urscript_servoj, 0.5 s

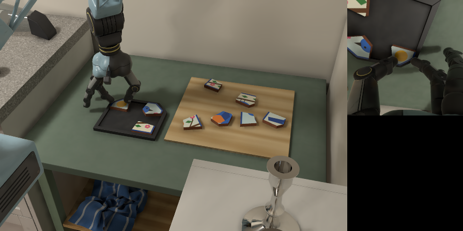R joints 25 51 28 113 -54 26 -60, 669 -17 820, 6 1 -100, -23 97 0, 30, tips 0 -29 176, 30 95 176, 0 24 179, -30 95 176. Torso joints 566. Camera -246 -537 1587, 73 27 -63, 32 -95 -3
servoj([0.4355, 0.8979, 0.4962, 1.9726, -0.9491, 0.4483, -1.0402])
rq_move(205)
set_thumb([0.000, -0.029, 0.176])
set_index([0.030, 0.095, 0.176])
set_middle([0.000, 0.024, 0.179])
set_ring([-0.030, 0.095, 0.176])
set_torso([0.566])

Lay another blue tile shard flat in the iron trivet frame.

servoj([0.4341, 0.8971, 0.4967, 1.9721, -0.9488, 0.4480, -1.0394])
rq_move(192)
set_thumb([0.000, -0.031, 0.176])
set_index([0.030, 0.123, 0.159])
set_middle([0.000, 0.029, 0.178])
set_ring([-0.030, 0.119, 0.161])
